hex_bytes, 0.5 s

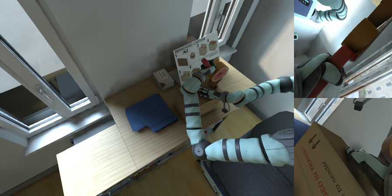R 320 825 527, -23 95 23, -67 -33 66, 25, tips 46 87 62, 22 120 82, 4 129 85. L 282 565 608, 10 -9 99, -96 25 12, 0, tips 15 -46 86, 17 -29 67, 5 -26 65. Base. Camera 983, -6 83 55, 100 7 0

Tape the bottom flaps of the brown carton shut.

8117FA69C8327F57FED7C8008008007FC8147F58008008007CF8D577F8077E97EDFF4800800800800800800800800800800800800
